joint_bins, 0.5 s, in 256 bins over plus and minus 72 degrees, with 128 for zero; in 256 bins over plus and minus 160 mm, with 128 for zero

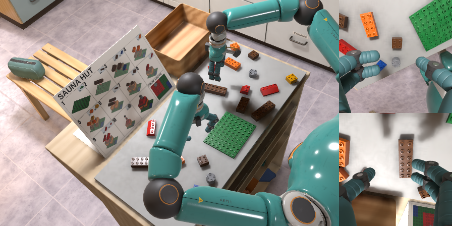R joints 129 60 -88 83 108 -91 -56, 573 -166 969, 0 -1 -100, -28 96 -1, 56, tips 0 -40 146, 12 32 147, -12 32 147. L joints 134 69 -79 109 -64 96 -53, 446 141 1031, 0 0 -100, -55 -84 0, 51, tips 0 39 139, 12 -29 131, -12 -29 131. Torso joints 383. Base. Camera 46 583 1951, 45 -40 -80, -77 -63 -13

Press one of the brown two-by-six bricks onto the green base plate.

126 125 128 129 126 131 131 87 128 133 127 128 126 127 128 126 127 118 144 131 147 123 123 103 88 128 124 125 128 129 128 128 129 128 128 128 128 128
